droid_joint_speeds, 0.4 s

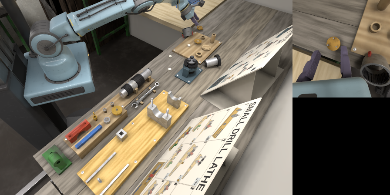R joints 0 73 47 57 101 -72 114, 823 141 54, 60 -35 -72, -50 -87 0, 48. Torso joints 493. Base. Camera 254 -739 636, 17 60 -78, 95 -30 -2

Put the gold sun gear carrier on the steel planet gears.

[-0.02, 0.04, 0.01, -0.07, 0.01, 0.01, -0.06, 0.34, 0.000, 0.000, 0.000, 0.000]
